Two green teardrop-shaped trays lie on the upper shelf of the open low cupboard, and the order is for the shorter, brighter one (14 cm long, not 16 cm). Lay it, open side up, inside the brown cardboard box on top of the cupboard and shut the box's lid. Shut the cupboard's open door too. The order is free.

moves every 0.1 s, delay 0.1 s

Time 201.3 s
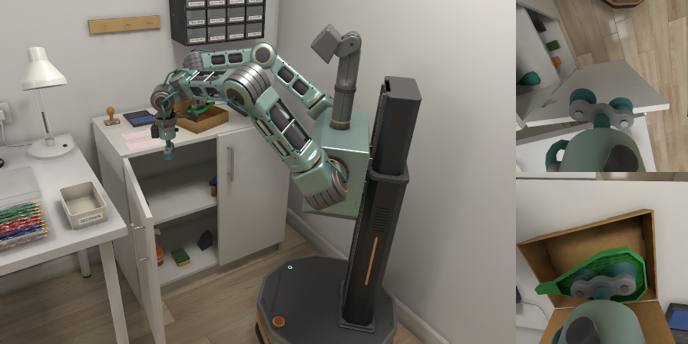C530 R441669677507599508437511423000e507604651 L433659554502600503502503400040e495586511

hold
hold
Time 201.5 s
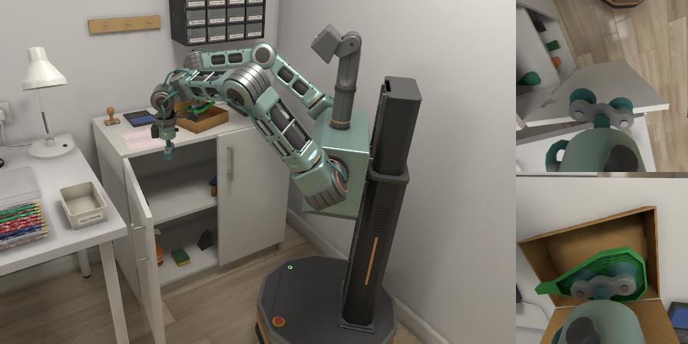C530 R441669677507599509437512423000e507604651 L433659554502600503502503400040e495586511

R501508499
R501518499
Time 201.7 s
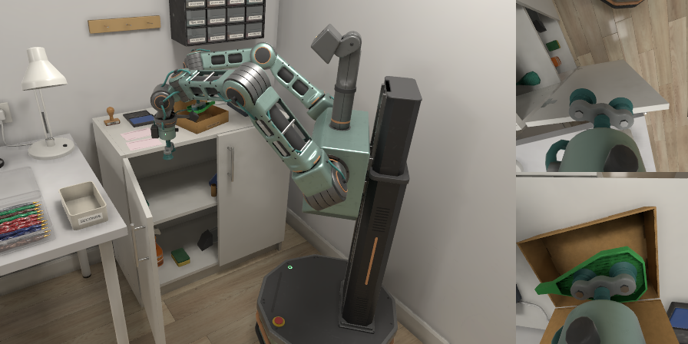C530 R441669677507599509437512423000e507604651 L433659554502600503502503400040e495586511

R501528500
R501533500
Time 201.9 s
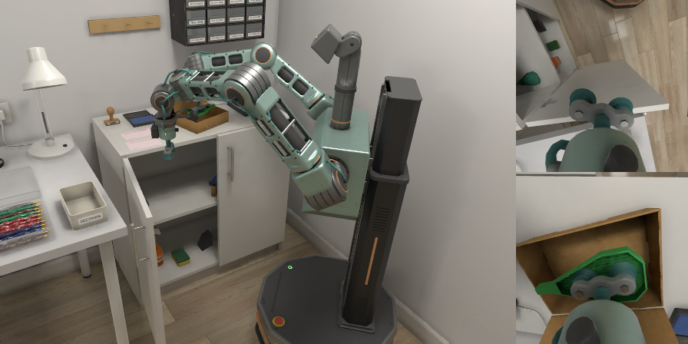C530 R441676677508599509437512423000e507606654 L433659554502600503502503400040e495586511

R501529499
R501521499
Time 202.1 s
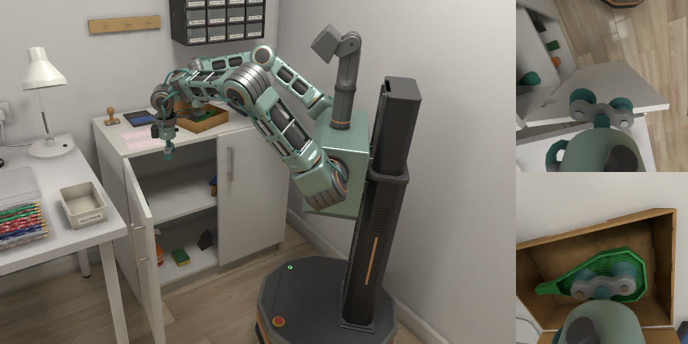C530 R442681677508599509437512423000e507607656 L433659554502600503502503400040e495586511

R501512500
R501507500
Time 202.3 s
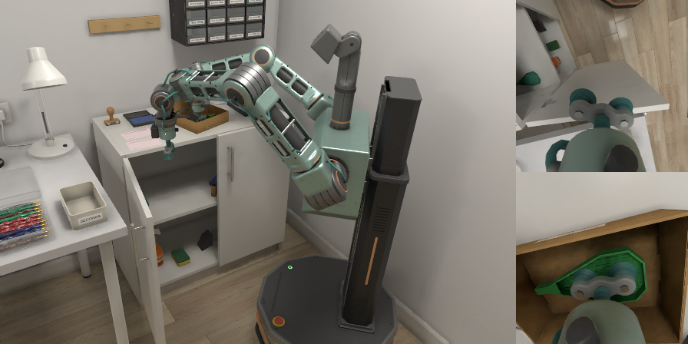C530 R442685677508599509437512423000e507609658 L433659554502600503502503400040e495586511

R500504500
R500501500500500500530
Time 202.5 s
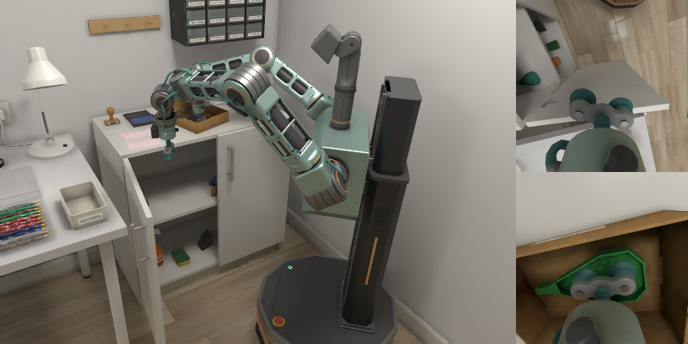C530 R442686677507599509437511423000e507609659 L433659554502600503502503400040e495586511

hold
hold
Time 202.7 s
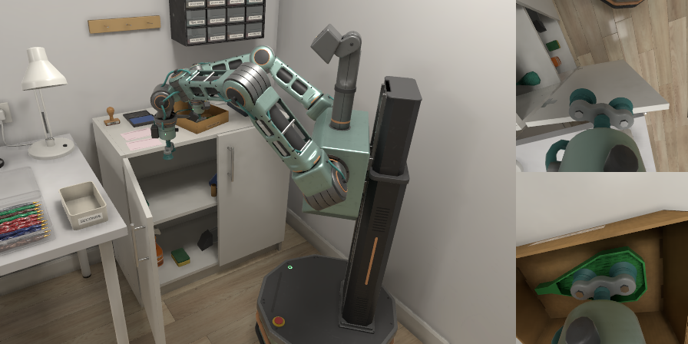C530 R442686677507599509437511423000e507609659 L433659554502600503502503400040e495586511

hold
R500500500
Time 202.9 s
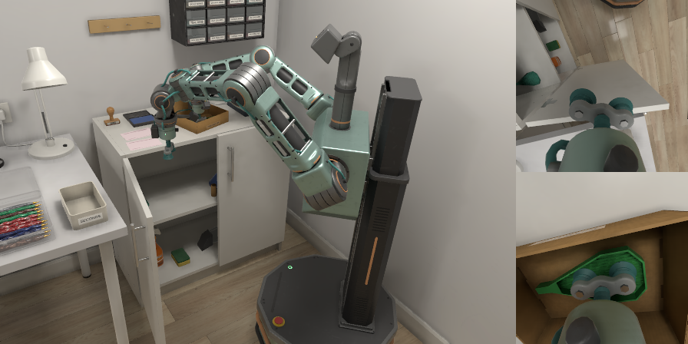C530 R442686677507599509437511423040e507609659 L433659554502600503502503400040e495586511

hold
hold
R500496500
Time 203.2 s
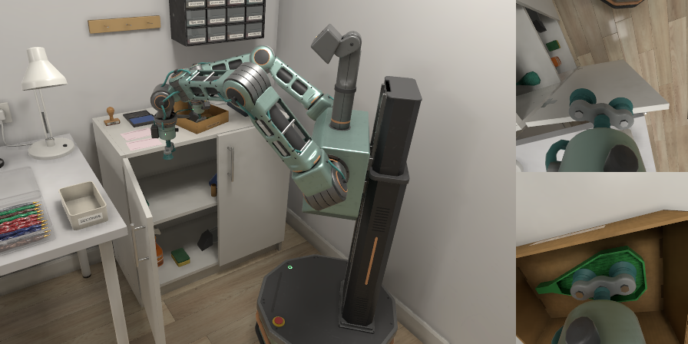C530 R442686677507599509437511423040e507609659 L433659554502600503502503400040e495586511

R500489500
R501476499
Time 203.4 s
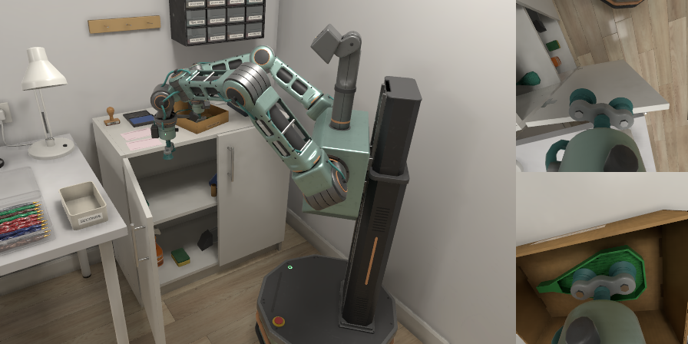C530 R442684677507599509437512423040e507609658 L433659554502600503502503400040e495586511

R501463498
R502453498
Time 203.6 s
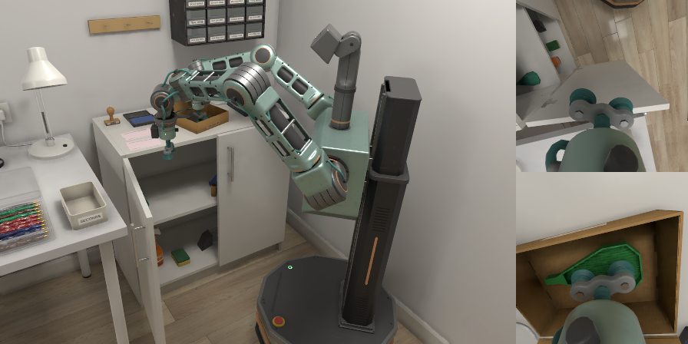C530 R442679676507599509437511423040e507607657 L433659554502600503502503400040e495586511

R502450498
R502458498
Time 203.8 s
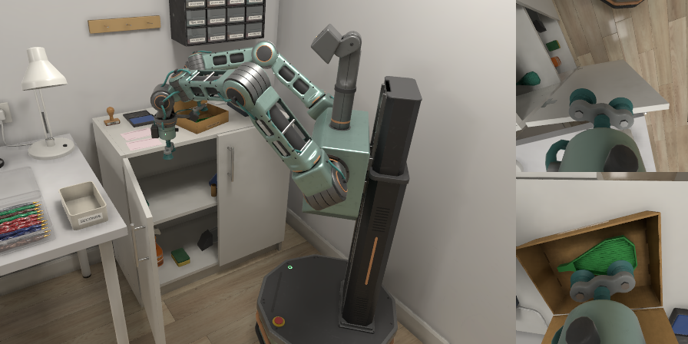C530 R442669676507599509437511423040e509603653 L433659554502600503502503400040e495586511

R501470499
R501484500e497500491
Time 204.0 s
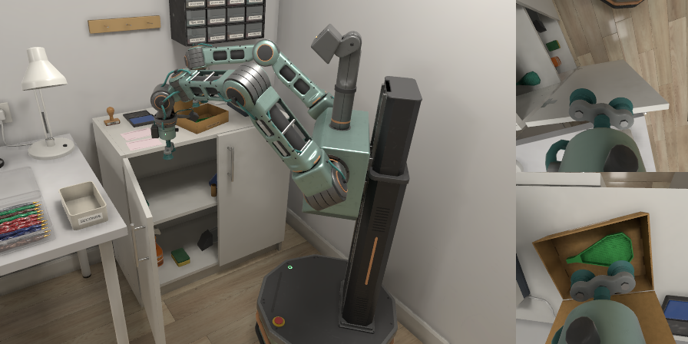C530 R443660676507599509437511423040e509600647 L433659554502600503502503400040e495586511

Re497502497
R500501500
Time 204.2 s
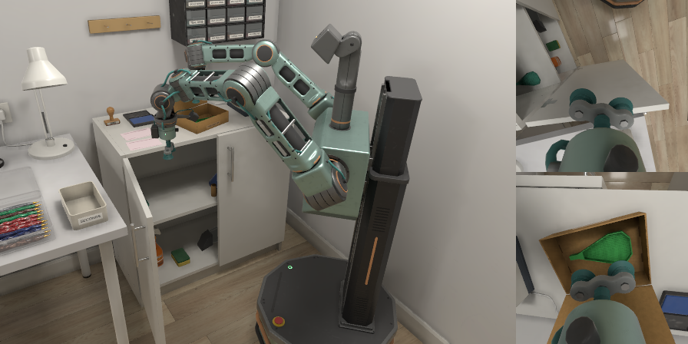C530 R443658676507599509437511423040e509600647 L433659554502600503502503400040e495586511

hold
R499498500
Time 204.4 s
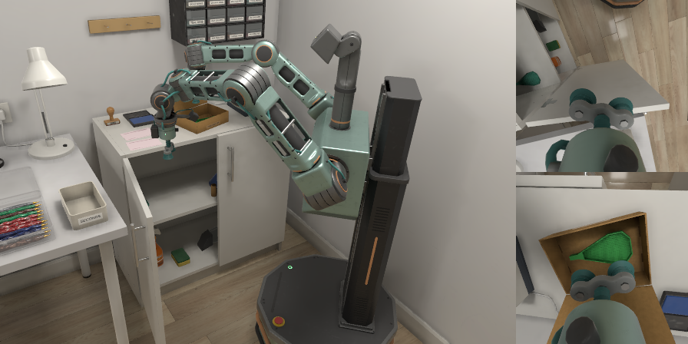C530 R443658676507599509437512423040e509600647 L433659554502600503502503400040e495586511

R496491504501500503500
R491482509503500507500
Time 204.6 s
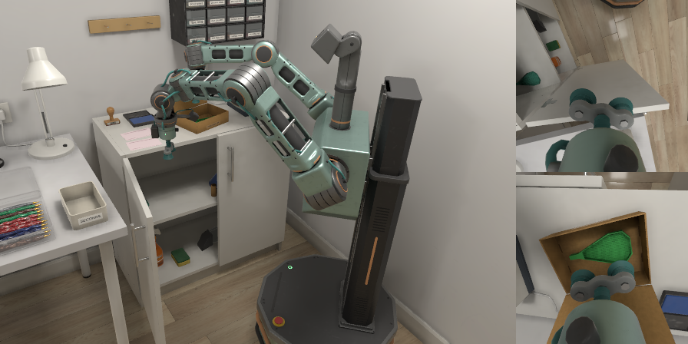C530 R442657676506599509437511423040e509600646 L433659554502600503502503400040e495586511

R485469516505499512500
R480459520506499516500
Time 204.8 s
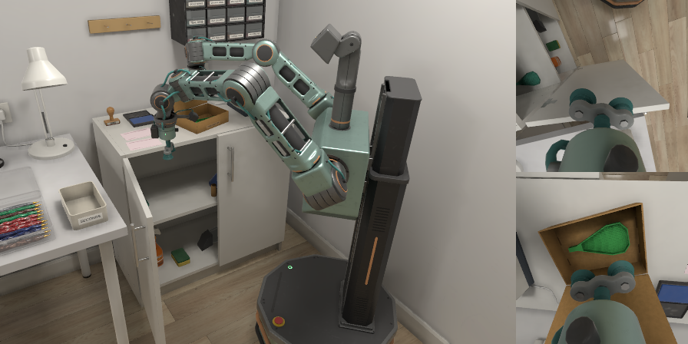C530 R439651679498599513436509423040e510599647 L433659554502600503502503400040e495586511

R477455522507499518500
R476457522507499517500
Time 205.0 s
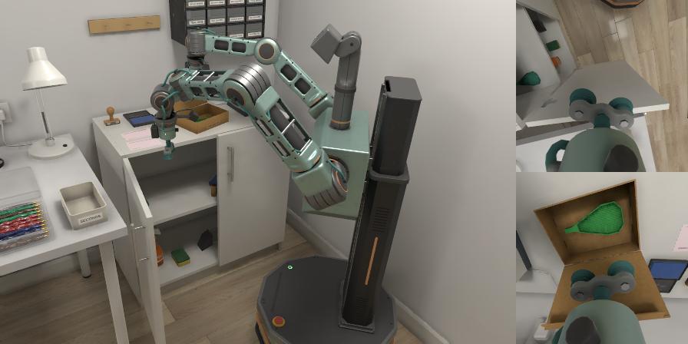C530 R434641684485597517436504423040e512597648 L433659554502600503502503400040e495586511

R471470524508500516500
R466485526508500514500
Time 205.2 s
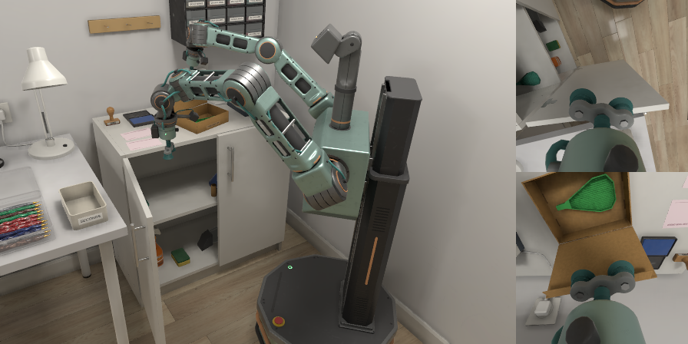C530 R429634689474594522436501423040e511598648 L433659554501600503502503400040e495586511

R463502527508500512500
R465514525507500510500
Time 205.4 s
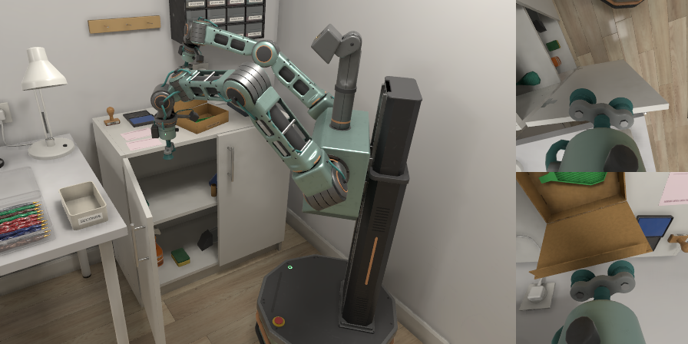C530 R423633693468591526436500423040e509601649 L433659554501600503502503400040e495586511

R479527515505500507500
R495533503
